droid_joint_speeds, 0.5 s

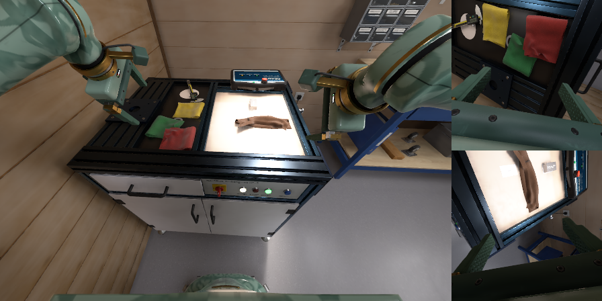R joints 106 57 -77 137 103 -115 28, 477 -217 1109, 67 -3 -74, 74 -5 67, 110. L joints 96 51 -64 113 115 -120 4, 538 244 1104, 46 -2 -89, -88 5 -46, 110. Torso joints 294. Base. Head 0 49. Camera 162 0 1327, 66 0 -75, 0 -100 0

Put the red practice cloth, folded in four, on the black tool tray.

[0.02, -0.01, 0.00, 0.00, 0.02, -0.01, 0.01, 0.00, 0.02, 0.01, 0.00, 0.02, 0.01, -0.01, 0.02, 0.00, 0.000, 0.000, 0.000, 0.000, 0.00, 0.00]
